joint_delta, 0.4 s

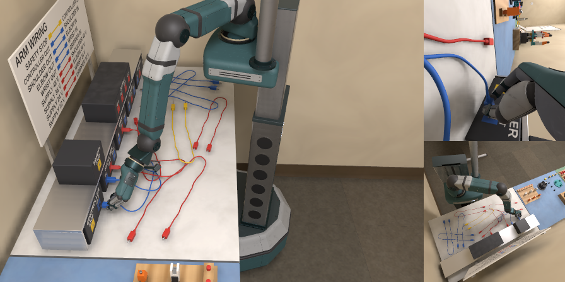R joints -67 77 85 -40 -54, 337 598 836, 64 25 -73, -29 95 7, 2, tips 15 34 124, 16 58 125, 7 45 62. Torso joints 797. Base. Camera -164 1292 1814, 18 -73 -66, -97 -25 1

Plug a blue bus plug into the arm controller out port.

R509503489505494498t504532485i507467482m500499500 B500500500
